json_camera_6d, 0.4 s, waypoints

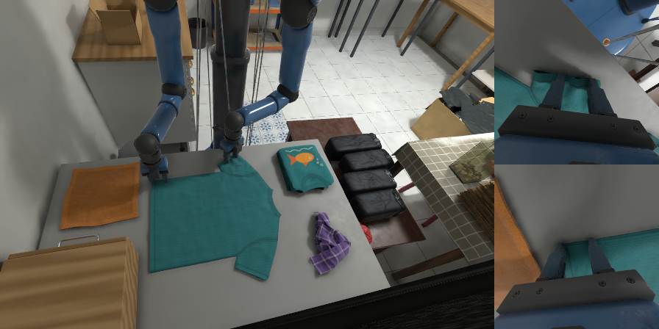R -361 63 1007, -10 58 81, 97 -12 21, 41. L -73 -33 1112, -10 58 81, 73 -51 46, 41. Base. Camera 900, 10 -58 -81
{"right": {"position": [-0.361, 0.063, 1.007], "rotation": [-0.221, -0.803, 0.554, 0.970, -0.121, 0.212], "gripper": 0.041}, "left": {"position": [-0.073, -0.033, 1.112], "rotation": [-0.680, -0.632, 0.372, 0.726, -0.509, 0.462], "gripper": 0.041}, "base": [0.000, 0.000, 0.000]}

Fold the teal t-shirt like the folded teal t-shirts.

{"right": {"position": [-0.358, 0.064, 1.010], "rotation": [-0.220, -0.806, 0.549, 0.970, -0.123, 0.209], "gripper": 0.032}, "left": {"position": [-0.072, -0.032, 1.114], "rotation": [-0.680, -0.632, 0.372, 0.726, -0.509, 0.461], "gripper": 0.028}, "base": [0.000, 0.000, 0.000]}
